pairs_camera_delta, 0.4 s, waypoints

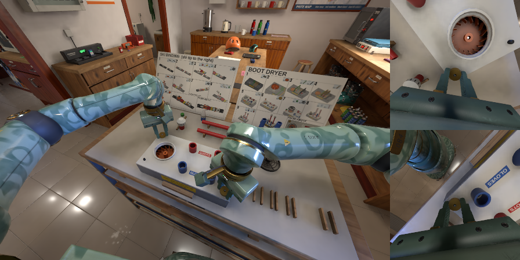R 90 180 389, -1 73 68, -58 -56 59, 25. L -140 17 555, 2 72 69, -92 28 -27, 25. Base. Camera 494, 0 -72 -70

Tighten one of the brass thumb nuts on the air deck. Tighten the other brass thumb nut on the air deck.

R: position x=+0 y=+0 z=+1 rotation rx=+0.0 ry=+2.2 rz=+2.1 grip=-6 | L: position x=+0 y=+0 z=-1 grip=-6 | base forward=+0 left=+0 turn_left=+0.0
